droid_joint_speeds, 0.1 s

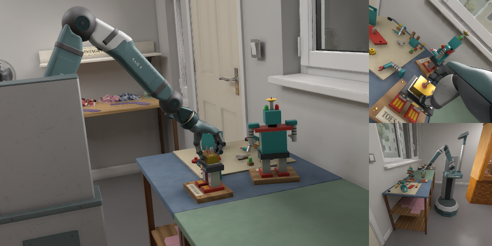R joints 85 20 122 -2 4, 120 -520 133, 5 -5 -100, 2 -100 5, 34, tips 16 22 124, 24 70 126, 7 71 125. Torso joints 561. Base. Camera -1180 -79 557, 94 -26 -22, -29 -95 -8

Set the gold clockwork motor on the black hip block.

[0.00, 0.02, 0.00, -0.02, 0.00, 0.80, -0.004, -0.068, 0.023, 0.009, 0.037, 0.005, 0.003, 0.034, 0.012, 0.000, 0.000, 0.000, 0.00]
